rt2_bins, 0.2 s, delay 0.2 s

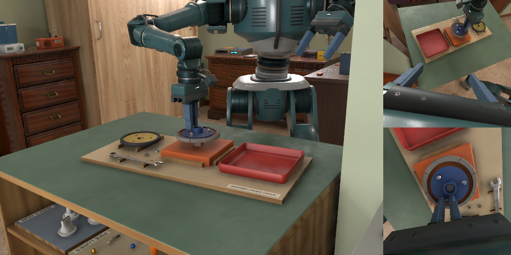R 502 -271 90, 0 0 -100, 86 -50 0, 12. L 422 66 270, 28 -53 -80, -89 -45 -1, 110. Base. Camera 1516 -156 396, -95 -11 -30, -10 99 -4

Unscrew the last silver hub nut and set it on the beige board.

0 128 128 128 126 127 210 238 128 128 128 128 128 128 0 128 128 128
